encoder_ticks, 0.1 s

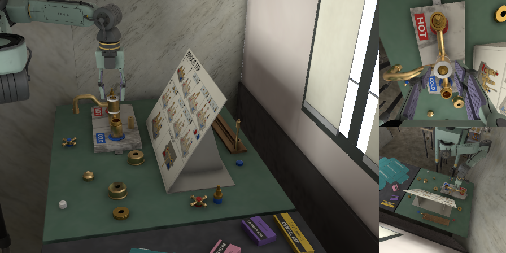R joints -104 105 78 131 -109 -89 69, 509 204 891, 0 0 -100, 99 -13 0, 48. Torso joints 614. Base. Camera 427 -1116 1456, 22 86 -46, 97 -24 2
865,3243,2937,3536,808,1035,2838,48,614,0,0,2048

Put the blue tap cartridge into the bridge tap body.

866,3253,2917,3528,787,1025,2844,48,614,0,0,2048
